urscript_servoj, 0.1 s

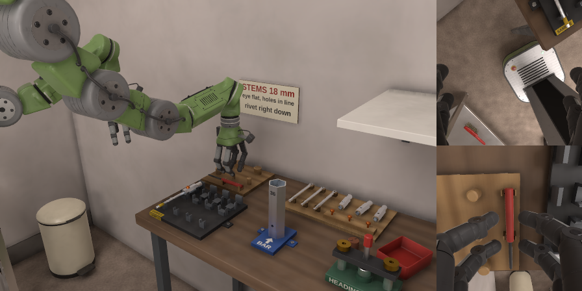R joints -9 36 10 50 40 -118 -137, 626 -115 77, 0 0 -100, -100 -10 0, 20, tips 18 -18 147, 18 18 147, -18 18 147, -18 -17 147. L joints -13 -51 92 78 71 -154 141, 375 108 215, 3 -10 -99, -50 -86 7, 126, tips 18 74 147, 18 -74 147, -18 -74 147, -18 74 147. Torso joints 776. Base. Camera -153 -905 603, 63 68 -37, 73 -69 -4
servoj([-0.1510, 0.6262, 0.1672, 0.8811, 0.6948, -2.0658, -2.3912]) # right
rq_move(215) # right
set_thumb([0.018, -0.018, 0.147]) # right
set_index([0.018, 0.018, 0.147]) # right
set_middle([-0.018, 0.018, 0.147]) # right
set_ring([-0.018, -0.017, 0.147]) # right
servoj([-0.2225, -0.8889, 1.5996, 1.3563, 1.2474, -2.6954, 2.4620]) # left
rq_move(0) # left
set_thumb([0.018, 0.074, 0.147]) # left
set_index([0.018, -0.074, 0.147]) # left
set_middle([-0.018, -0.074, 0.147]) # left
set_ring([-0.018, 0.074, 0.147]) # left
set_torso([0.776])
set_base([0.000, 0.000, 0.0000])

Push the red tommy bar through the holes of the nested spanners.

servoj([-0.1486, 0.6341, 0.1467, 0.8681, 0.6739, -2.0278, -2.4144]) # right
rq_move(214) # right
set_ring([-0.018, -0.018, 0.147]) # right
servoj([-0.2226, -0.8883, 1.5998, 1.3554, 1.2475, -2.6955, 2.4622]) # left
